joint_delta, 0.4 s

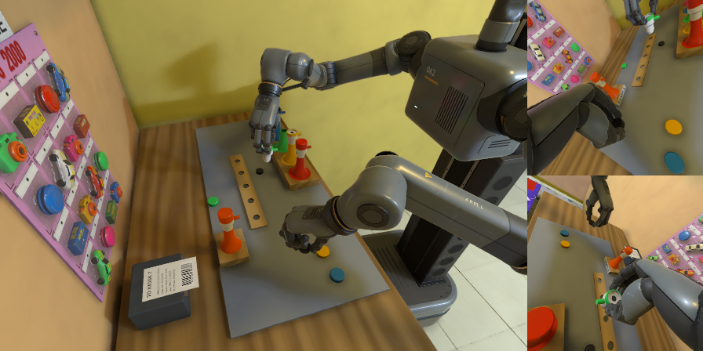R joints 55 40 -36 105 69 -78 2, 598 -30 177, 1 0 -100, 53 85 1, 25, tips 17 27 123, 25 68 124, 6 69 124, -13 41 58. L joints 24 68 -14 114 77 -70 -2, 575 285 138, 1 1 -100, -79 61 0, 17, tips 17 -28 123, 25 -62 125, 6 -62 124, -13 -40 60. Torso joints 622. Base. Camera 701 616 626, -10 -75 -65, -99 16 -3

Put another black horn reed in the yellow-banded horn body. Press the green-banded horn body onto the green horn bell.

R400625620619595460469485t505537484i499482494m500480491r500501499 L567474471582517453541486t501496499i500503499m500501500r500498499 B500500500
